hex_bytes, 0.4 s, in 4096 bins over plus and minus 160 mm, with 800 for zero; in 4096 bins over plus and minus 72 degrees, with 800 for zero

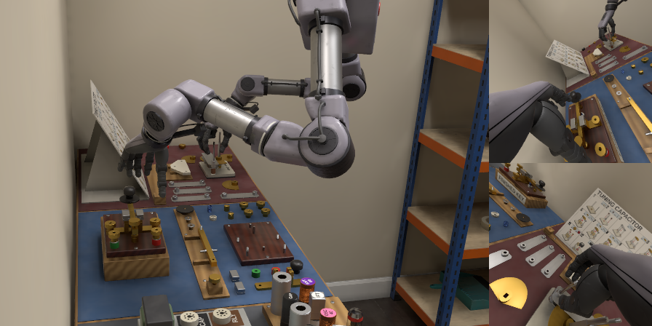R -65 624 1828, -5 100 -2, -91 -5 -42, 34, tips 15 23 124, 23 71 125, 5 72 125, -11 40 66, -27 37 59. L -181 510 1253, -3 100 5, 50 5 -87, 96, tips 15 12 123, 26 -105 124, 5 -106 125, -16 -106 122, -40 -102 103. Base. Camera 721, 2 34 94, 100 -5 0

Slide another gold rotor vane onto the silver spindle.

5C865C5CE7FB7E49557AB8007DF80080483480080082F800800800800800800800800800800800800800000800800800800800800800800800800800800800800800800800800
